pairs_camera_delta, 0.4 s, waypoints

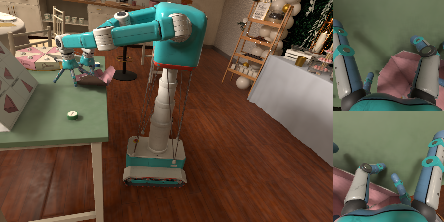R -501 -235 1244, -32 70 63, 67 -30 68, 22, tips 0 -18 123, 95 0 109, 0 18 123, -100 0 105. L -519 -173 1117, -4 83 56, -47 -51 72, 112, tips 0 63 123, 96 0 109, 0 -63 123, -96 0 109. Base. Camera 1346, 15 -84 -52

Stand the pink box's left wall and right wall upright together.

R: position x=-2 y=+5 z=+6 rotation rx=+2.2 ry=-0.4 rz=+2.0 grip=-1 thumb thumb_x=+0 thumb_y=+0 thumb_z=-1 index index_x=+1 index_y=+0 index_z=-1 middle middle_x=+0 middle_y=+0 middle_z=+0 ring ring_x=+11 ring_y=+0 ring_z=+9 | L: position x=+2 y=+5 z=+8 rotation rx=-0.2 ry=+0.8 rz=-1.3 grip=-12 thumb thumb_x=+0 thumb_y=-4 thumb_z=+0 index index_x=+0 index_y=+0 index_z=+0 middle middle_x=+0 middle_y=+8 middle_z=+0 ring ring_x=+1 ring_y=+0 ring_z=+0 | base forward=+0 left=+0 turn_left=+0.0
